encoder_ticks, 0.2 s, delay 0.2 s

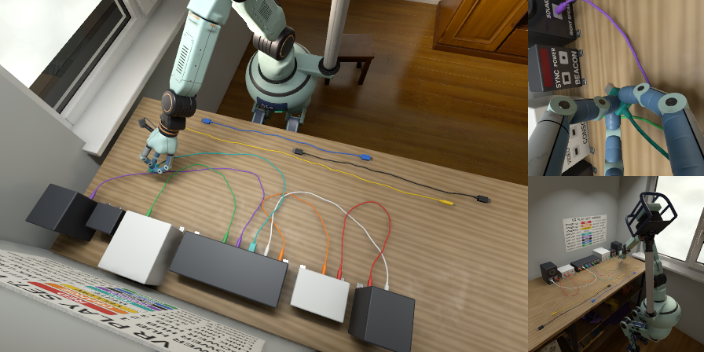R joints 20 13 112 107 -8 95, 540 -246 856, 55 -39 -73, -51 54 -67, 6, tips 0 -4 140, 14 4 144, -14 4 144. Torso joints 97. Base. Camera 799 272 1649, -38 -18 -91, -31 95 -6
2279,2193,3320,3266,1963,3134,6,0,-4,140,14,4,144,-14,4,144,97,0,0,2048

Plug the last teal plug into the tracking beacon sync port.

2344,2249,3265,3288,2139,2938,17,0,3,136,-22,-7,116,22,-7,115,97,0,0,2048
